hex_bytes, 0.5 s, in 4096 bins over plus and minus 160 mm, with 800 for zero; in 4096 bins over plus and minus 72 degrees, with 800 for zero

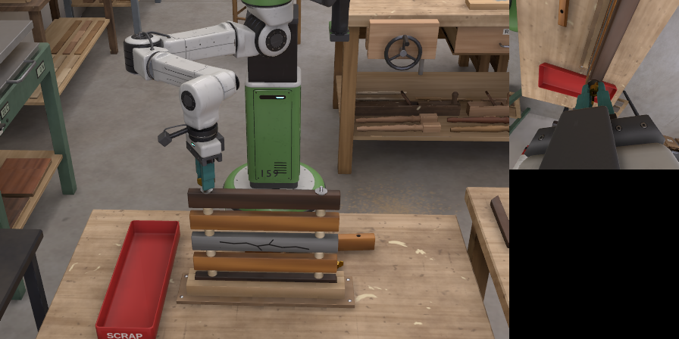R -135 890 1385, 0 100 0, 46 0 -89, 16. Base. Camera 1967, -1 53 85, 100 2 0

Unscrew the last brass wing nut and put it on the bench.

86D70F6387FD7FF82AFFF800800800
